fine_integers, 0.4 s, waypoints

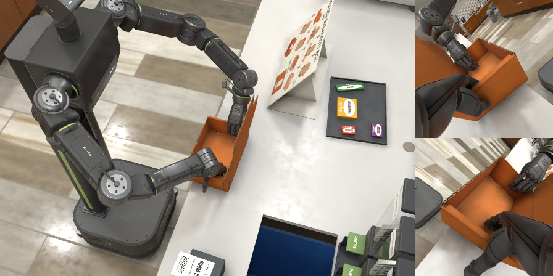R 519 -119 919, -2 -30 -95, 11 95 -30, 81, tips 13 -10 103, 18 88 105, 4 87 105, -10 90 102, -24 88 86. L 537 112 932, 1 0 -100, 3 100 0, 4, tips 13 -37 103, 20 -53 104, 4 -54 104, -11 -55 101, -23 -55 91. Base. Camera 789 -848 2323, -20 53 -83, 95 30 -3
51911,-11883,91938,-1729,-31009,4717,8060,1309,-1048,10287,1764,8812,10457,387,8717,10534,-1017,9014,10171,-2375,8767,8588,53735,11163,93167,415,31270,-65,353,1345,-3736,10250,2002,-5306,10432,362,-5393,10411,-1063,-5474,10149,-2285,-5487,9148,0,0,0

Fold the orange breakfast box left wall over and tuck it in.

51869,-11856,91097,-1687,-30875,5093,8060,1221,-1018,10363,1775,8937,10350,85,11228,9739,-1013,9028,10168,-2315,8807,8549,53701,11069,92765,401,29242,-179,0,1293,-4143,10091,1705,-5218,10337,350,-5300,10297,-1063,-5274,10149,-2190,-5493,9162,-5,-8,1
